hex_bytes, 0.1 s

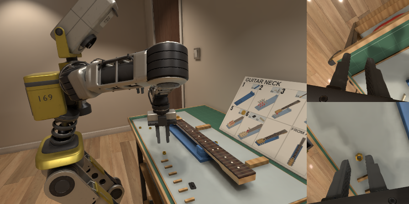R 15 334 651, 0 100 0, 100 0 2, 25. L -109 238 1205, 0 100 1, 88 0 -48, 25. Base. Camera 402, -2 26 97, 100 8 0

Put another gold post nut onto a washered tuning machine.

7DE80687280B7F57F4C5A800800800800800800C60800800800
